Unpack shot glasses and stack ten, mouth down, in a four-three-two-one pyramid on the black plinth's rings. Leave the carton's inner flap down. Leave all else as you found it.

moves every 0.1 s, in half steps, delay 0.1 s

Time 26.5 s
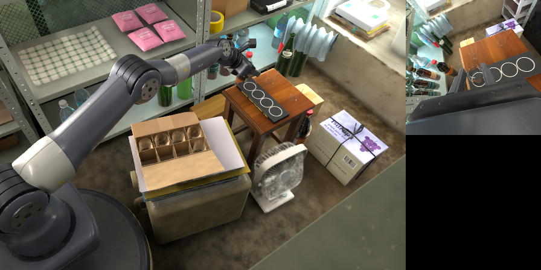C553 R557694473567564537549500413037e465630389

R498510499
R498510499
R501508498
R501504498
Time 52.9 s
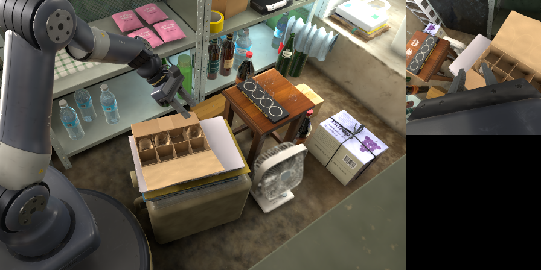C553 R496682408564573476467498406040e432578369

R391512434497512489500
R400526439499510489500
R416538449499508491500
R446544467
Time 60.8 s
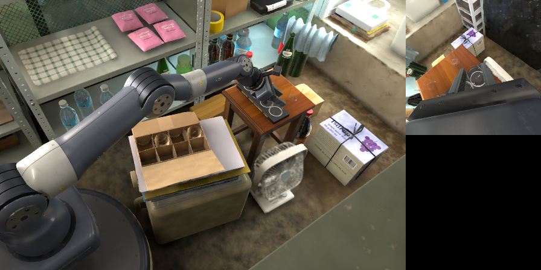C553 R578698441576565508510500400037e474634382

hold
hold
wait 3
R501498498500500500510
R501498498501500498509
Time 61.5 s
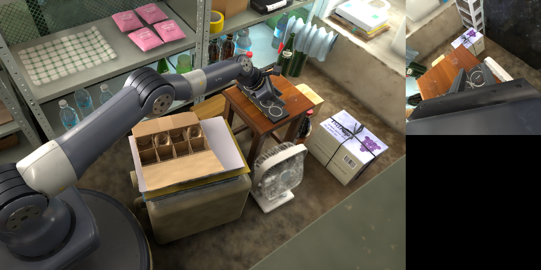C553 R578699441576565507510500400037e474634382

hold
R498498499500500500500
hold
hold
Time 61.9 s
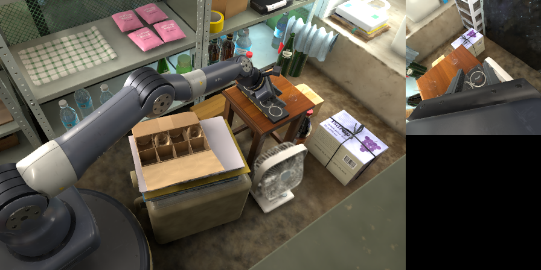C553 R578698441576564507510500400046e474634382

hold
hold
R492482497
R483466494503502503500
R456454485509510509500
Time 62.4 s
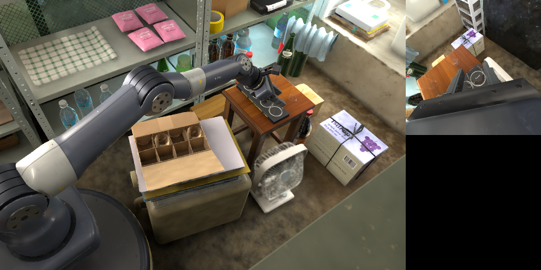C553 R577696441576564508510500400046e474632382

R429454472515520518462
R408458461523530527500
R398468451528538535500
R392474445531546540500
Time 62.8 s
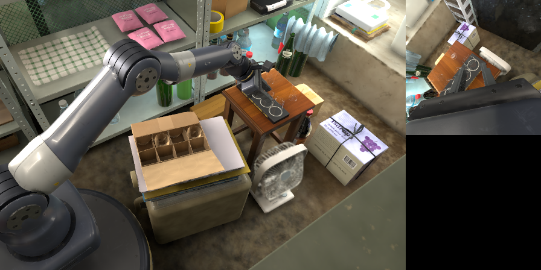C553 R562688434567574505492514401032e467612378

R388480444530554542500
R388486444527560545500
R388492444525564546500
R389496442521566543500
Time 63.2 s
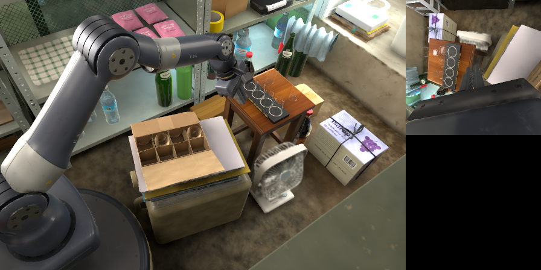C553 R538683423542591501448525418006e459594370

R389500442518564542500
R389508442512560540500
R394516444509556537500
R407532450505548529500
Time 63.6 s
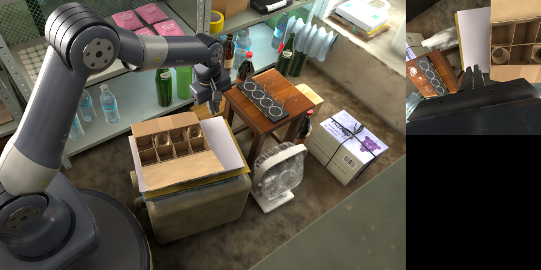C553 R515684410514599499412512454006e453583362

R427544459503536522500
R457546477502522513500
R484538491500510506500
R497522497
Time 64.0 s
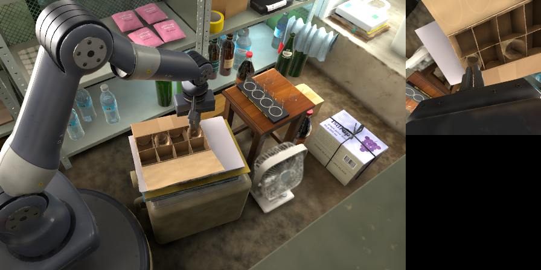C553 R502693403501600500403501476006e451581359

hold
hold
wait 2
R504510499
R507524498
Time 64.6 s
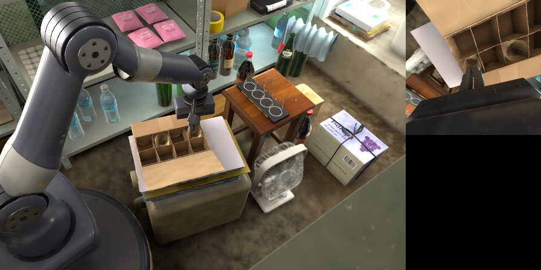C553 R502695403500600500403500477006e452582360

R505530497
R501528498
R498516499
R498504499500500500512
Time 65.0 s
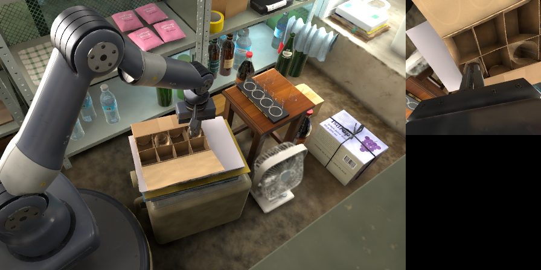C553 R503702403500600499403500477006e455585362

hold
hold
hold
hold
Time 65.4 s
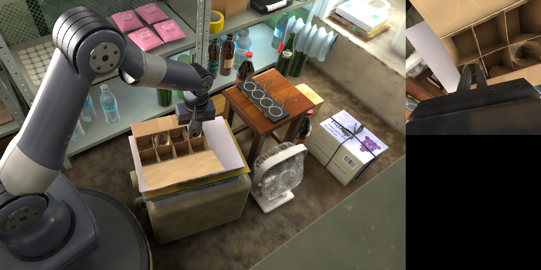C553 R502702403500600499403500477014e455585362

hold
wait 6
R501476498
R501454498
R498434499
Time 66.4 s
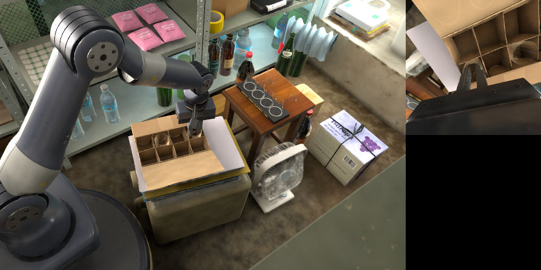C553 R503699403500600499403500477015e454584362

R501422498
R511416493
R528420484
R561452470
